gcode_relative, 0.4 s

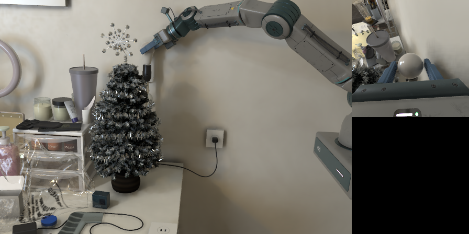R 814 -292 499, 79 -21 -58, -27 -96 -1, 65. Camera 622 1154 668, 5 -96 -29, -100 -6 4

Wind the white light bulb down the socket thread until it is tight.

G91 G1 X-0.6 Y0.3 Z1.0 A0.0 B-0.2 C2.8 S50.4
